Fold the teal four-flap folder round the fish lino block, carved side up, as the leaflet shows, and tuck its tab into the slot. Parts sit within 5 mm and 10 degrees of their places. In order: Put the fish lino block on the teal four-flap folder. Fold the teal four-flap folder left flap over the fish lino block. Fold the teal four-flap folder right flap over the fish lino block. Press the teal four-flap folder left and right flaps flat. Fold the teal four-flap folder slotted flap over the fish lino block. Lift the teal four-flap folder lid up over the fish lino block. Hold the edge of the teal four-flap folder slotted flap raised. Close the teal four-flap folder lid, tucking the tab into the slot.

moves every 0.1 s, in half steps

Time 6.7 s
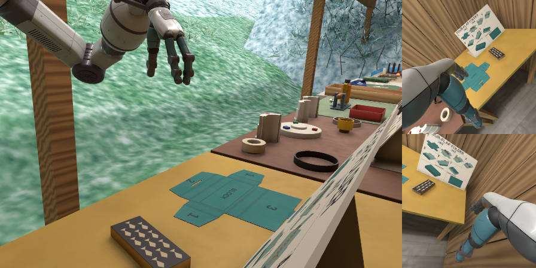C517 R385525360500600500562500422119t521486652i530630654m506630655e317562418 L477523463500600499438501579119t521513652i530370654m506370654e400528557

hold
B501502501
B502506505
B505512511
B508519516
B510525521
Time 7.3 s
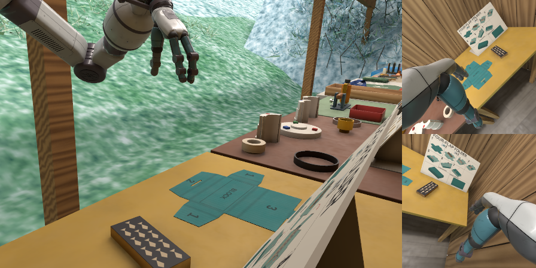C517 R391525363500600500564500423119t521486652i530630654m506630655e322562420 L481523468501600499436501577119t521513652i530370654m506370654e402528561

B511530525
B513533528
B514536530
B515538532
B515539532
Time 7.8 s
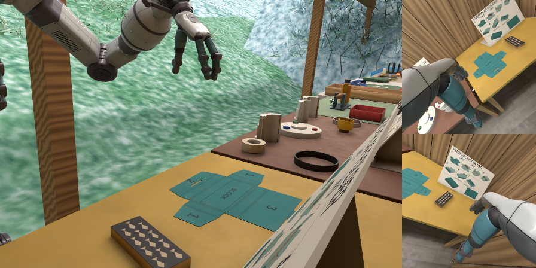C517 R417525379500600500572500430119t521486652i530630654m506630655e343562428 L496523492501600499429501570119t521513652i530370654m506370654e407528577

B514538532
B513536530
B512533528
B512529525
B510524521
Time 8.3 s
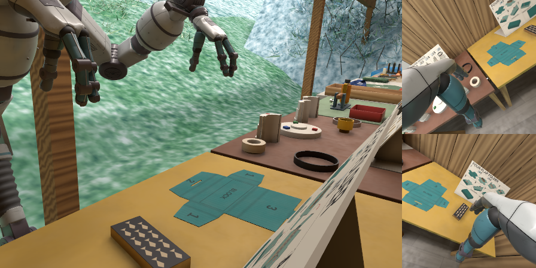C517 R442525398499600500578500438119t521486652i530630654m506630655e363562439 L509523519500600499422501563119t521513652i530370654m506370654e412528594

B508518516
B505512510
B502506505
hold
hold
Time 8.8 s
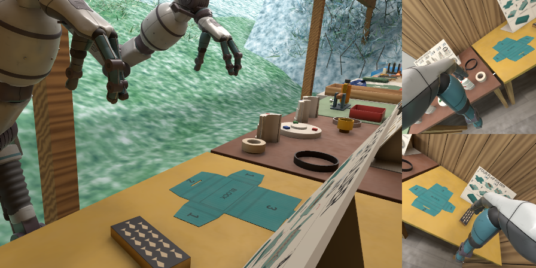C517 R450525405499600500580500441119t521486652i530630654m506630655e369562443 L512523528500600499420501560119t521513652i530370654m506370654e413528599

hold
hold
hold
hold
hold
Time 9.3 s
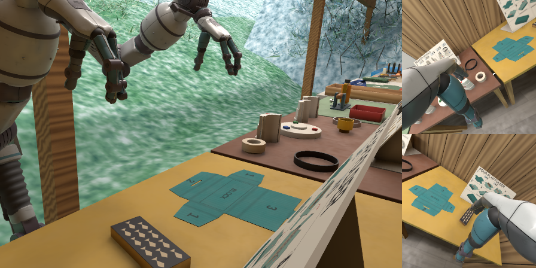C517 R450525404500600500580500441119t521486652i530630654m506630655e369562443 L512523528500600499420501560119t521513652i530370654m506370654e413528599

hold
hold
Li498500500m500515500
Li495500500m500548488
Li493500499m502569459
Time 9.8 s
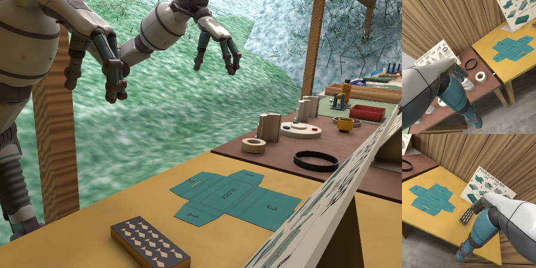C517 R450525404500600500580500441119t521486652i530630654m506630655e369562443 L512523528500600499420501560113t521514652i528371654m506388653e413528599

Li494500499m503557442
Lm503528452
Lm501507476
Lm500502493
Lm500501498
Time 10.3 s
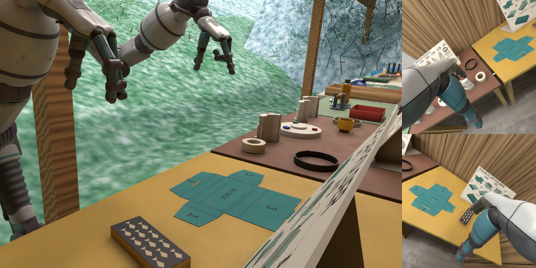C517 R449525404500600500580500441119t521486652i530630654m506630655e369562443 L512523528501600499420501560085t521514652i522371653m508446594e413528599

hold
hold
R512516485500486500500t500503501i500497501m500497500e491512452 L514516463501510497500t500497501i499510502
R525530470500470500500t500506501i500494501m500493500e482520402 L528534424501522496500t500494501i499514502
R533540454500462500500t500509501i500491501m500490500e473522372 L538544399502528493500t500491501i500515501
R534540452502460499500t500511501i500490500m500489500e471514370 L540542399501528491500t500489500i500512500
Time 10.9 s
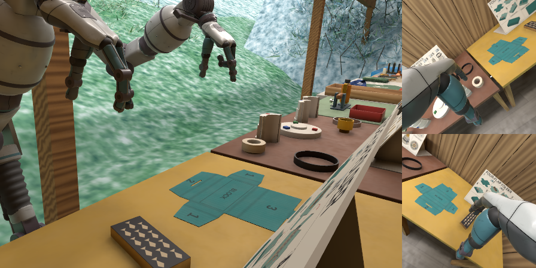C517 R453530400499600499589500454111t522492653i530623655m506624654e366565427 L517528516503600500428502569072t522508653i521384655m509446593e420526598

R531540457502460499500t500505500i500496500m500495500e466508370 L537542402499528492500t500489500i500511500
R530538459502462499500t500504500i500496500m500495500e464502369 L536542404499528492500t500489500i500511496
R531536461501462497500i500499500m500499500e459494368 L536540404499528492500t500489500i501511490
R532540459503462497500t500512501i500492501m500495500e457486369 L538544404499528492500t500490499i502510485
R533540456504460499500t500502500i500499500m500498500e460476370 L537544402499528492500t500490494i501504492e559504456
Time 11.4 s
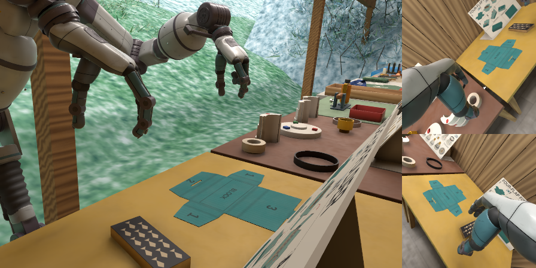C517 R461540390499600498599501486094t522501654i530615655m506616654e358565394 L526539492509600500447505584046t522491653i523403645m509446593e436522592

R531540457504460499500t500505500i500498500m500498500e462468371 L537544402499528490500t501489487i501504492
R531538457504462499500t500496499i500502499e468464386 L537540402497526491500t502489485i500500499
R530540459504462499500e478472421 L536542404497526492500t501489497i501507495m500500498
R532536459503462497500 L538540404499528492500t499502503i500500498m500499500
R532538459503462497500 L536544404499528492500t500500496
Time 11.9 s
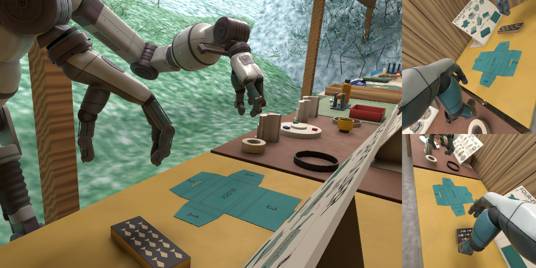C517 R469549379499600499598501520092t522502653i530615655m506614654e352557370 L536550467515599498468507595028t523476643i524409637m509446592e451525577

R532538459504462499500 L533540409499526492500t500497496i500502501m500500499
R531538457502462499500 L527534422498522494500t501488494i501510499m500501496
R532538459502462499500 L519520451498514494500t500501496i500500499m500501500
R531540461501462497500 Lt500501499i500500499m500500501
R526540467501462497500 Lt500506497i499493500m500500503
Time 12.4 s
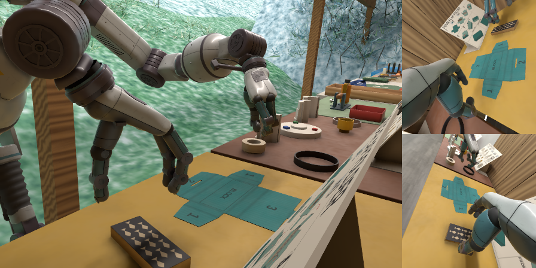C517 R477559369499600500586501551093t522502653i530615654m506614654e356551361 L542557451519598495483508598025t523474636i525410636m509446592e458530563

R522544471500466500500
R518560479500478500500
R514570485
R506552492
hold
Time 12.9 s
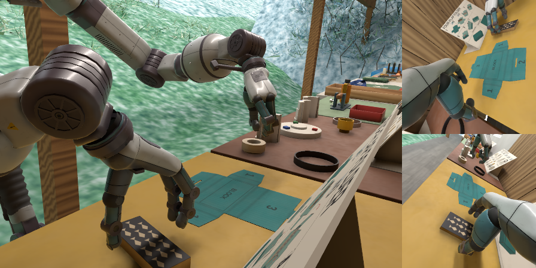C517 R481573364499600500576500565093t522502653i530615654m506614654e359549360 L542557452519598495483509598030t523477634i524407636m509446593e458530563

hold
hold
hold
hold
hold
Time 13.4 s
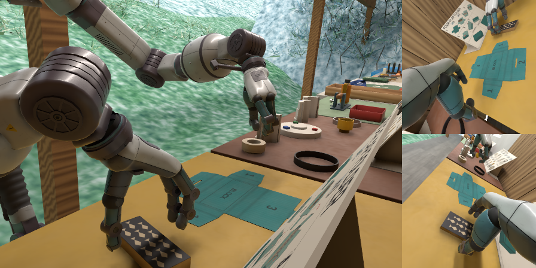C517 R481573364500600500576500564093t522502653i530615654m506614654e358549360 L542556452519598494483509598030t523477634i524407636m509446593e458530563

R500504500
R500508500
R500512500
R500510500
R500510500
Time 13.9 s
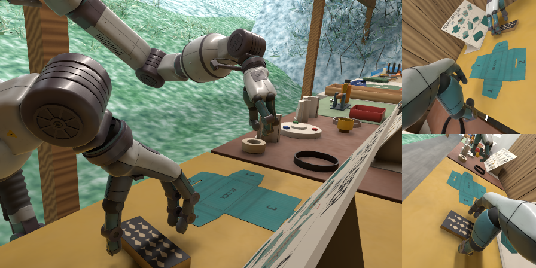C517 R481575364500600500576500564093t522502653i530615654m506614654e358549360 L542556452519598494483509598030t523477634i524407636m509446593e458530563

R500510500
R500512500
R500512500
R500512500
R500510500
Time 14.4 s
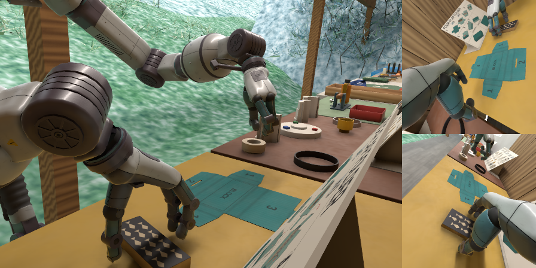C517 R481578364500600500576500564093t522502653i530615654m506614654e358550361 L542556452519598494483509598030t523477634i524407636m509446593e458530563

R499510503
R501510502
R500512500
R500510500
R500500500
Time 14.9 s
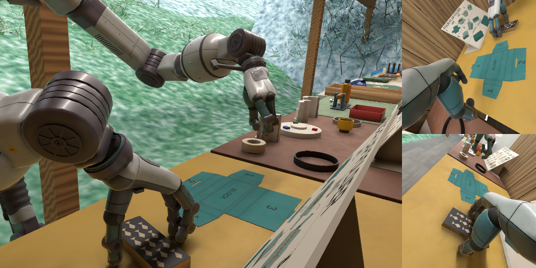C517 R481580364501600500577499564093t522502653i530615654m506614654e357550362 L542556452519598494483509598030t523477634i524407636m509446593e458530563

Rm500501500
hold
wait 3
Rt500501500i500499500m500499500
R500496500t500502500
R498494501t500506500i500496500m500498500
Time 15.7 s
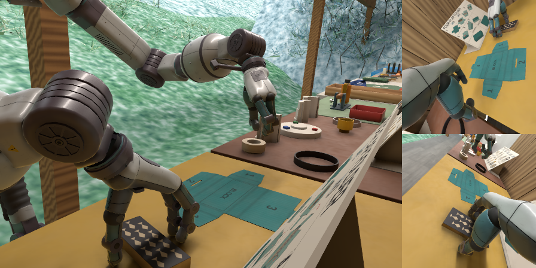C517 R481580364500600500576500564092t522502653i530614654m506614654e357550361 L542556452519598494483509598030t523477634i524407636m509446593e458530563

Rt500502500i500498500
Rt500504500i500495500m500495500
Rt500506500i500493500m500492500
Rt500510500i500490500m500490500
Rt500511500i500489500m500489500
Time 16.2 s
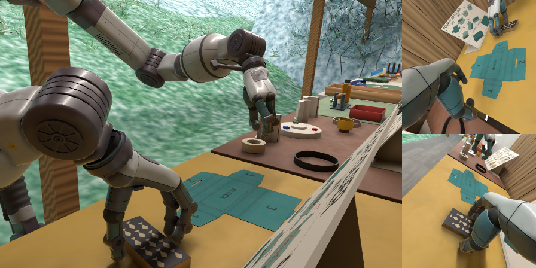C517 R481579364500600500576500564075t522510653i530606654m506606654e357550361 L542556452519598494483509598030t523477634i524407636m509446593e458530563

Rt500511500i500489500m500489500
Rt500510500i500489500m500489500
Rt500509500i500489500m500489500
Rt500499500i500499500m500501500
Rt500508499i500496499m500500499
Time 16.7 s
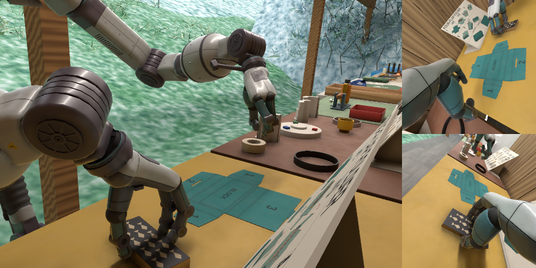C517 R481579364500600500576500564056t522518653i530594655m506595655e357550361 L542556452519598494483509598030t523477634i524407636m509446593e458530563

Rt501517497i500492498m500498498
Rt501521497i500488498m500494499
Rt501519497m500494499
Rt501520497i500485498m500491499
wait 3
R503470503500516500500
R507444508500532500500
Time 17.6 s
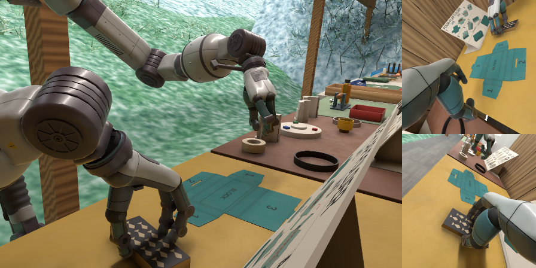C517 R481578364500600500579500562053t522521653i530593655m506594654e357551361 L542557452519598494483509598030t523477634i524407636m509446593e458530563

R516436520500540500500
R522452532500540500500
R534470547500542500500t502522496e518512532
R542482557499542498500e518502515
R547494566499542498500e521490499
